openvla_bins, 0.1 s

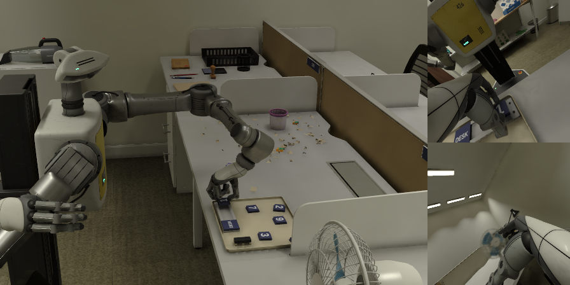R -290 134 1148, 91 3 42, 42 4 -91, 104, tips 9 -10 133, 25 112 135, 7 113 135, -11 113 131. L 33 190 1856, -1 90 43, 99 -6 15, 14, tips 16 -30 123, 18 -71 124, 7 -48 70, -11 -46 62. Base. Camera 920, 1 -92 -38

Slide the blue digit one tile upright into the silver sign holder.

128 128 128 128 128 128 255 128 128 128 128 128 128 128 128 128 128 128 128 127 127 130 129 128 129 0 128 128 128 128 128 128 128 128 128 128 128 128 128 128 128
